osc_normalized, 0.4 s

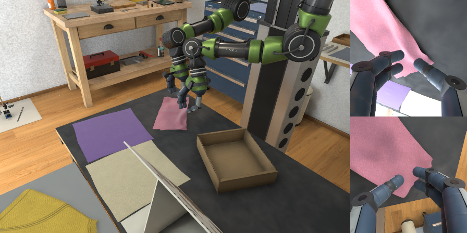R 324 -182 69, 4 -23 -97, 17 -96 24, 14, tips 0 -16 146, 12 15 147, -12 15 146. L 351 -50 69, 24 -20 -95, -17 95 -25, 15, tips 0 17 146, 12 -15 147, -12 -16 147. Base. Camera 826 645 617, -43 -70 -58, -86 51 1

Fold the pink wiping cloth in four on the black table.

[0.124, 0.029, -0.017, 0.094, 0.062, -0.372, 0.78, 0.000, 0.000, 0.000, 0.000, 0.000, 0.000, 0.000, 0.000, 0.000, -0.031, -0.089, -0.021, 0.083, -0.012, -0.362, 0.76, 0.000, 0.000, 0.000, 0.000, 0.000, 0.000, 0.000, 0.000, 0.000, 0.000, 0.000, 0.000]
